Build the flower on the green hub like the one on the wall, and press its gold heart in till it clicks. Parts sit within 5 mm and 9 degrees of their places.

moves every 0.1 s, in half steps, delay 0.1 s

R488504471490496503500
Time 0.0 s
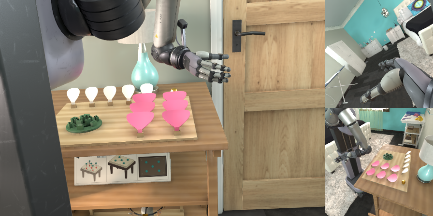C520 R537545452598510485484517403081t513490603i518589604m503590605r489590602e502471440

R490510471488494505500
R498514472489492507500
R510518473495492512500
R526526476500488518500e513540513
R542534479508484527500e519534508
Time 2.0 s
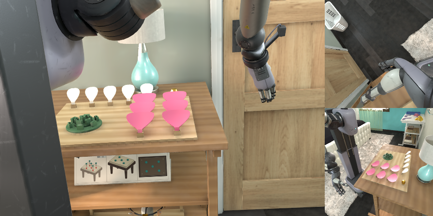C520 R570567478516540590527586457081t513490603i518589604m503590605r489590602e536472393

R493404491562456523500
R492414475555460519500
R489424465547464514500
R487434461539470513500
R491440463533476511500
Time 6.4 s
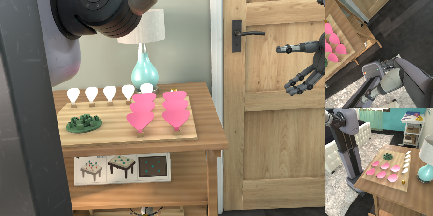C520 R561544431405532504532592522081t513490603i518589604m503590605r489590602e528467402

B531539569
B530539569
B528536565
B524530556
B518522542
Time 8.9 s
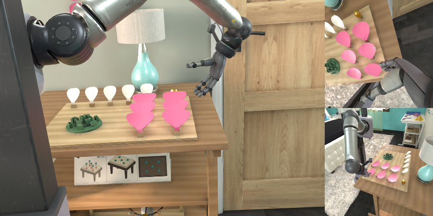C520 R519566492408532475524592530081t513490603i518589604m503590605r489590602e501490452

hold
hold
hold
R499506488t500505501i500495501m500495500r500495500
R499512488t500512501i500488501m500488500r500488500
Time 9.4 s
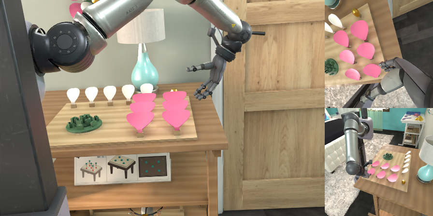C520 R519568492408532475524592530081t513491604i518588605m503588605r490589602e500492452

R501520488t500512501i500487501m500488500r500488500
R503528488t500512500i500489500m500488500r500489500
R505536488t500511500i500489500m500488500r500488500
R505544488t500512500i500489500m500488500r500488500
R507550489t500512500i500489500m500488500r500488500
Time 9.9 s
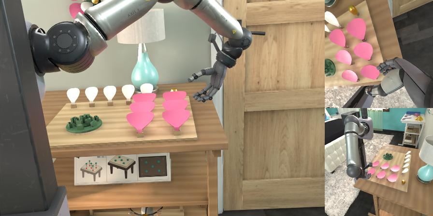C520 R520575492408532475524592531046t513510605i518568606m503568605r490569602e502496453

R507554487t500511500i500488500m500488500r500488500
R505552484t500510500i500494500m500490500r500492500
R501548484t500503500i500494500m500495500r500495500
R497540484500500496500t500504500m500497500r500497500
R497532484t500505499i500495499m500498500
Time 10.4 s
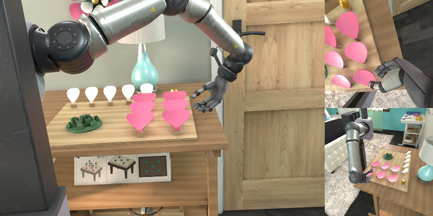C520 R521585492408531475523592530023t513521605i518556606m503556605r490557602e505503454

R497522484t502520494i500488496m500493498
R497514484t500501500i500500499m500499500r500499500
R497506484i500503501m500501500
R497500484i500506502
hold
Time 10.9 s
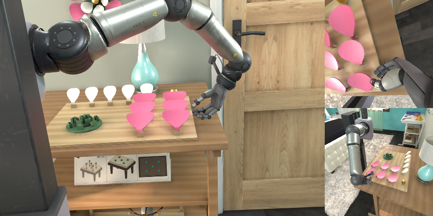C520 R520591492409532475523592531016t513525604i518554605m503554605r490555602e506507455

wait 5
R503490484
hold
hold
R494496479
R484500477
R474504474498502498500
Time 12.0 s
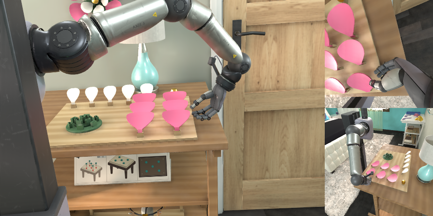C520 R518592491409532475523592531017t513524605i518554605m503554605r490555602e506507454

R468506473
R470506473
R476504476
hold
hold
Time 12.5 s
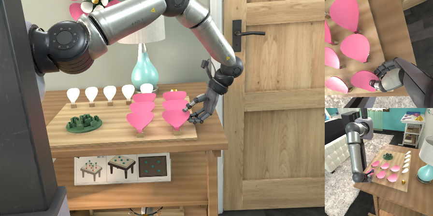C520 R513593490408532475523592531017t513524605i518554605m503554605r490555602e505504454

hold
Rt500505500i500496500m500496500r500495500
Rt500506500i500495500m500495500
Ri500495500m500495500r500494500
Rt500505500i500494500m500495500r500494500
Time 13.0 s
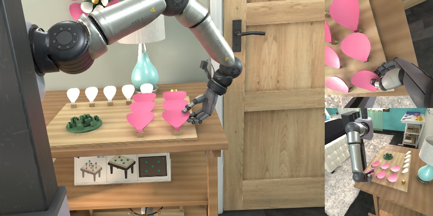C520 R512593490408532475523592531008t513529605i518550605m503550605r490550602e505503454

Rt500505500i500495500m500495500r500494500
Rt500505500i500494500m500495500r500494500
Rt500500499i500495500m500495500
Rt500505498i500497498m500500499r500498499
Rt501511496i499496498m500500499r500498499
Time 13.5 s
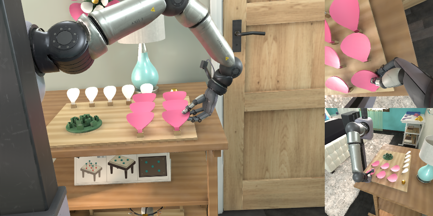C520 R512593490408532475524592531002t512530605i518544606m503544606r489544603e505503454

Rt501512496
Rm500499499
Rt501510497m500498499
Ri500495498r501497499
R501492484
R501484484
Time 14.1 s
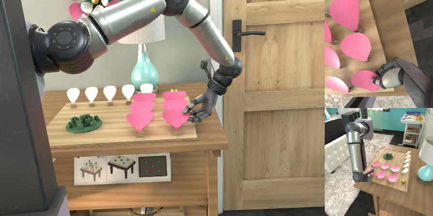C520 R512593490408532475523592531000t512532605i517545605m503545605r489544603e505503454

R501472486
R501462488498498498500
R497458488498492498500
R491464487498486498500
R485470489500476498500
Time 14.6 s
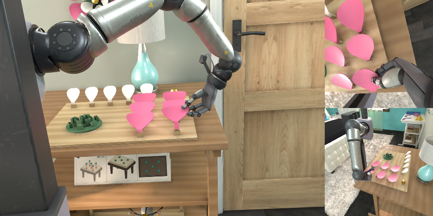C520 R512588490409532472523592532000t513533605i518545606m503545605r490543603e503499454

R479476490500470498500
R473480492500462500500
R464482493502458500500
R458482494502454500500
R452482494502450500500
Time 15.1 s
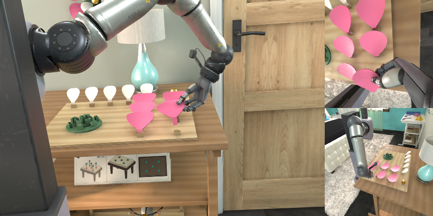C520 R506584489419532451514592537000t513533604i518545606m503545605r490543602e499495457

R450484496502448500500
R448486494502448500500
R446488493502448500500
R445488491502448500500
R443488491502448500500
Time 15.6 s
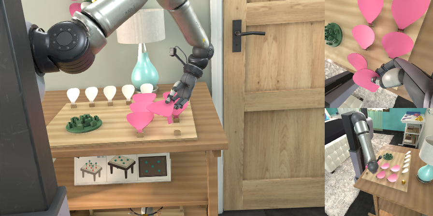C520 R496582489440532426498591541000t513533604i518545606m503545605r490543602e493490461

R439490489502448500500
R437492487500448502500
R435492484500448502500
R433494482498448502500t499508497
R432494478498448504500
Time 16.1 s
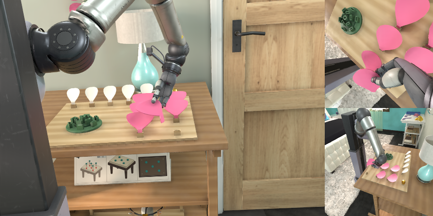C520 R485581487470532410482591539000t513533604i518545606m503545605r490543602e485485466

R430494476498448504500e446520568
R428494474498448504500e446520566
R426494474496448504500
R426496472496448504500
R426496470494448503500
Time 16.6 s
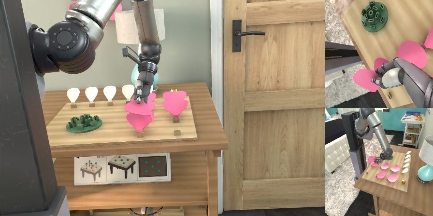C520 R474580486499532405470590531000t513533604i518545606m503545605r490543602e478482469

R426498468494448503500
R427496466494448503500
R427498464494446503500
R429498464494446503500
R431498462494446503500
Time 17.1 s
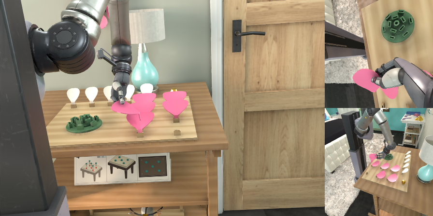C520 R459580485536532412458589516000t513533604i518545606m503545605r490543602e464478474

R431498462494448503500
R433498462494448503500
R435500464494448501500
R435500464494448501500
R437502467494448501500
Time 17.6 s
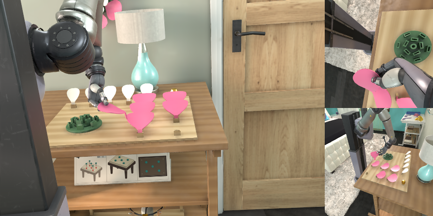C520 R447579483563533430454589500000t513533604i518545606m503545605r490543602e450477476

R436502469494448501500
R438502471494448501500
R440502473494448501500
R440502475496448502500
R442504477496448502500
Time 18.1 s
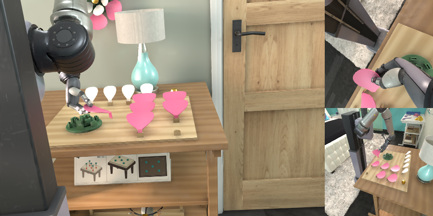C520 R436580482582533453455588484000t513533604i518545606m503545605r490543602e439477476

R441504481498448502500e445544529
R443504483498448502500
R445506483498448502500
R447506481498448500500
R449508484498450500500e467548533
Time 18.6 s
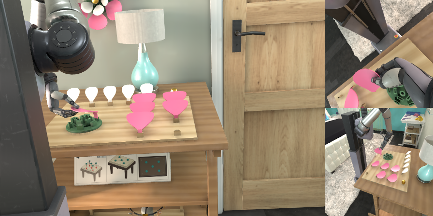C520 R426580481593533485464587467000t512533604i518545606m503545605r490543602e427478475

R453510484498452502500e483552541
R459512486498456502500e498556550
R465514487498462502500e496554546
R471514488498468500500e496550542
R477514490500474500500e499546538
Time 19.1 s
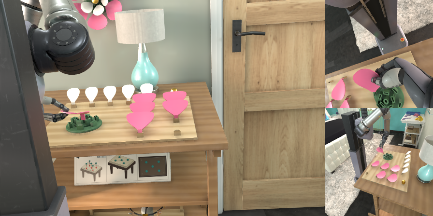C520 R418582480593533515477587456000t512533604i518545606m503545605r490543602e420483477

R483514491500482502500e507544539
R489512493500488502500e515544541
R491510493e519540540
hold
R495504494i500493497m500499500r500498499
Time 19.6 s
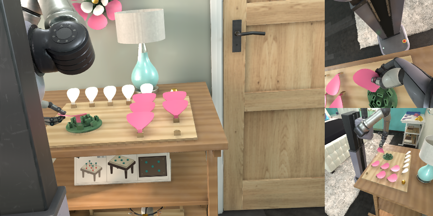C520 R416584480591533523480586454000t512533604i518545606m503545605r490543602e419487479

hold
hold
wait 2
R495504494
hold
hold
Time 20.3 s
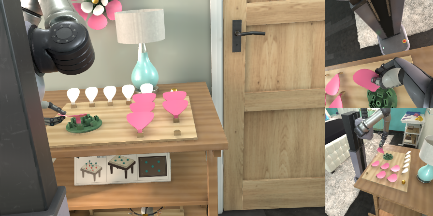C520 R416584480591533523480586454000t512532604i518544605m503545605r489542602e419487479

hold
hold
R495508492508498497500e508532527
R495512492516496495500e503538530
R495514492516496495500e507542535
R493514493e515542537
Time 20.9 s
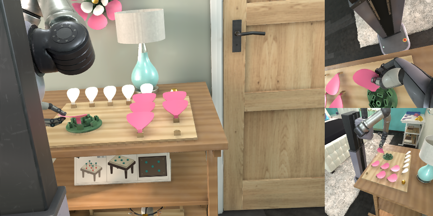C520 R416585479592530526483589458000t512532604i518544605m503545605r489542602e418489480

R495514494e523542538
R495514494e527542538
R495512494
R495512494
R495512494
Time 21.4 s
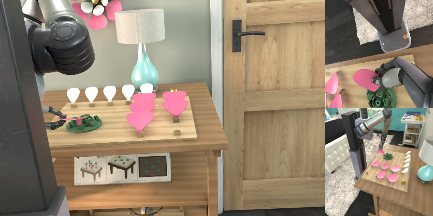C520 R416588479592529527484590460000t512532604i518544605m503545605r489542602e418492483

R495512494
R494514496
R496516496
R496518496e520536530
R496516496e525540532
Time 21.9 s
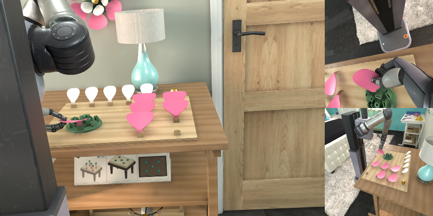C520 R416590480592529527484590460000t512532604i518545605m503545605r489542602e417494484

R496512496
hold
hold
Rt501509497i499495498m500499499
hold
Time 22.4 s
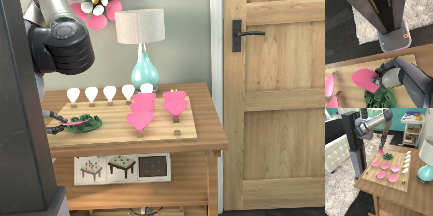C520 R416591480592529527484590460000t513532605i518544605m503544605r489542602e418496485

hold
Rt500504499i500497499
Rt499500500i501500500m500500501r500500501
Rt500498500i500501500m500502500r500502500
Rt500498500i500503500m500503500r500503500
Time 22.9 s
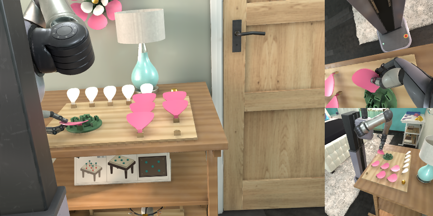C520 R416591480592529527484590460002t513530605i519546605m503545605r489542602e418496485

Rt500497500i500504500m500505500r500505500
Rt500494500i500508500m500508501r500509500
Rr500509500
Rt500497500m500505500r500508500
hold
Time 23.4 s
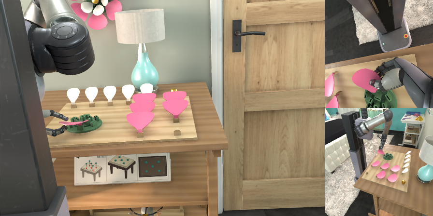C520 R416591480592529527484590460017t513524605i518554605m503553605r489553602e418496485

Ri499501500r500502500
R494502496
R494500496
hold
R496500496
R491498493
R481496490
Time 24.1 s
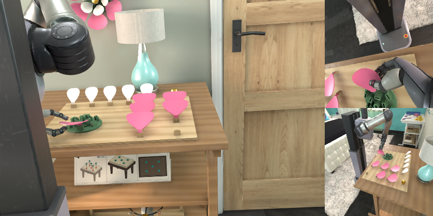C520 R416591480592529527483590460018t513524605i517555605m503555605r489555602e419496485

R467492485
R455488482e503528516
R455480482e516528523
R469468489504502502500e532520525
R496454504512508503500e553494519
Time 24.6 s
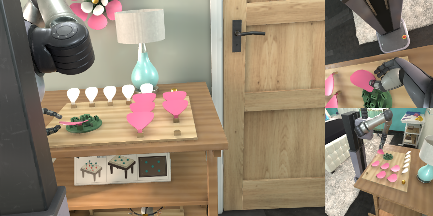C520 R410588478592529528484590460018t513524605i517555605m503555605r489555602e418497485

R526440522522514506500e572462506
R557436541529518509500e587440491
R583442559535522509500
R602460571539524509500
R612478578540524507500
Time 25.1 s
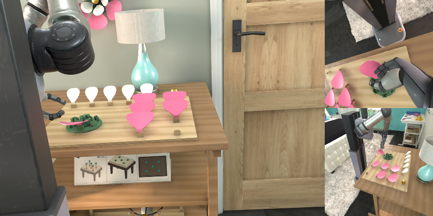C520 R417578485593529523477594475018t513524605i517555605m503555605r489555602e428486482

R616496580540524505500e588494505
R616514576538524503500e573514518
R614534572538524501500e558534531
R611550566536522499500e538548543
R597560558534520499500e524562552
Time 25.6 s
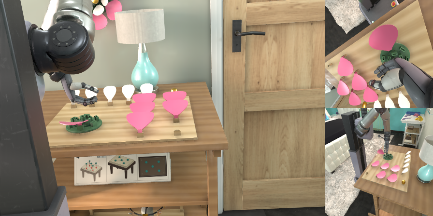C520 R441577501595527514472596505018t513524605i517555605m503555605r489555602e445478478

R582566547530516499500e511572559
R561566533524512498500e503576558
R544558520518508498500
R527546508512506497500
R514532499
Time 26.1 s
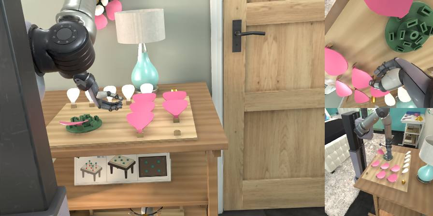C520 R458589512597524508474592528018t513524605i517555605m503555605r489555602e448486484

R506522495
hold
hold
hold
hold
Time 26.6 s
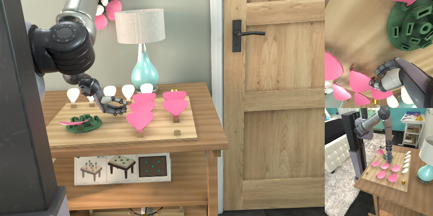C520 R459592513597524507475592531018t513524605i517555605m503555605r489555602e447488486

hold
hold
R499502490
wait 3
R511504489
R521506490
R533510491
R537512491
R535512489
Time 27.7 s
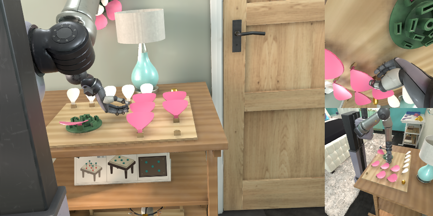C520 R463593513597524507475592531018t513524605i517555605m503555605r489555602e449488486

R527510490
R517506489
R509504489
Re510532521
Rt500506500i500496500m500496500r500496500
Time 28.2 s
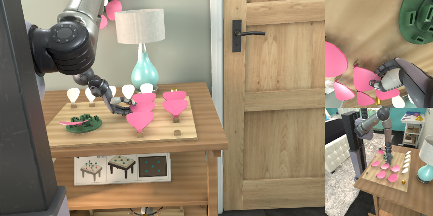C520 R467594514597524507475592530018t513524605i517555605m503555605r489555602e451488486

Ri500495500m500495500r500495500
Rt500506499i500495500m500495500r500495500
Rt500506499i500495500m500495500r500495500
Rt500505500i500495500m500495500r500495500
Ri500495500m500495500r500495500
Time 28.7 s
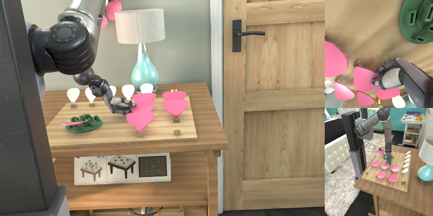C520 R467594514597524507475592530004t513531604i517548605m503548605r489548602e452488486

Rt500498500i500494500m500495500r500495500
Rt500504498i500498499m500500499r500495500
Rt501510496i500497498m501500499
Rt501512496m501499499r500498499
R499502488r501497499
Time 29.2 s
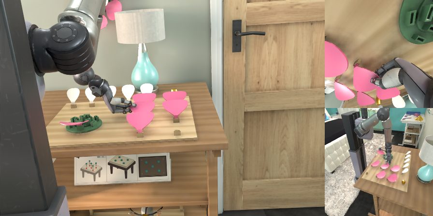C520 R467594514597524507475592530001t513531605i517545605m503545605r489543603e452488486

R499496488
R499486488t500509497i500497499
R499472488
R497460488498504500500i500496498
R491458489496510500500r500497498
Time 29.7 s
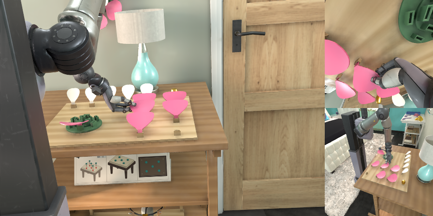C520 R467591514597524507475592531000t514533604i518546605m504545605r490543603e453485483

R487462491494518499500
R481470492494526498500
R474476494492532497500
R466482495490536497500i499495498m500499499r501500500
R460486497488540499500
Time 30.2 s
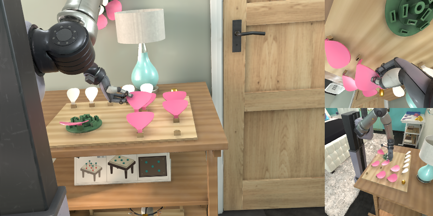C520 R464583515597524491480592533000t514533604i518546605m504545605r489541602e452482481

R454490496488544499500
R452492494486546499500e481580559
R451498490486546499500e477586560
R451502488484546499500e475594562
R453506484484546499500
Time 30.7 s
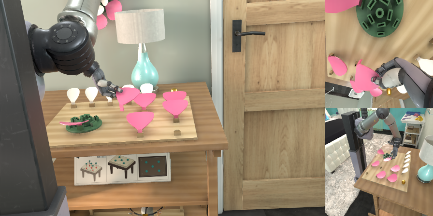C520 R454580519588524459491593534000t514533604i517546605m504545604r490542602e451488486

R454510478482544496500
R458514472480542496500
R465520465478538498500
R471524457478530498500
R480528450478524498500
